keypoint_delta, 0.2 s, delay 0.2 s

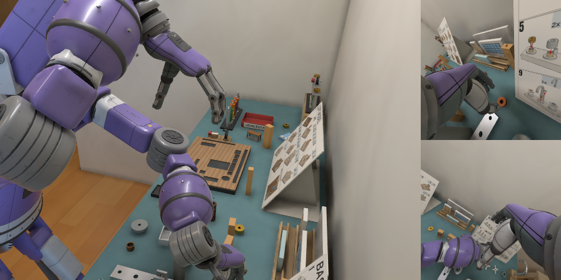R -28 248 582, 0 100 0, 96 0 -27, 96, tips 15 -12 123, 21 106 124, 4 106 125, -13 107 122. L 76 683 551, 0 100 0, -71 0 -70, 37, tips 15 -21 124, 23 -73 125, 6 -73 126, -10 -40 66. Base. Camera 1552, 3 47 88, 100 -6 0

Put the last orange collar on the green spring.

R500500500 L501505500497499497503499503t500501500i500500500m500500500r500500500 B500500500
